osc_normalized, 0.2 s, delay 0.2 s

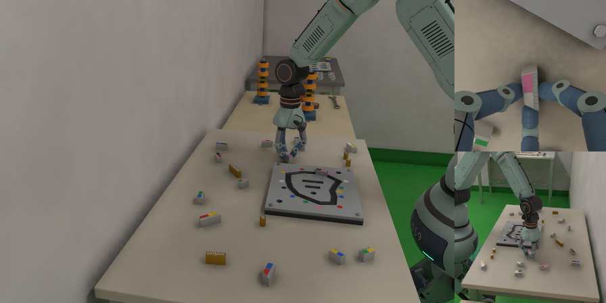R 333 -303 22, -1 0 -100, 95 -32 -1, 18, tips 0 -16 147, 15 9 147, -14 8 147. Base. Camera 574 731 484, -5 -91 -40, -100 5 0

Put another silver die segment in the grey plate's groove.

[0.000, 0.000, 0.027, 0.000, 0.000, 0.000, 1.00, 0.000, 0.011, -0.003, -0.010, -0.007, -0.006, 0.011, -0.007, -0.006, 0.000, 0.000, 0.000]
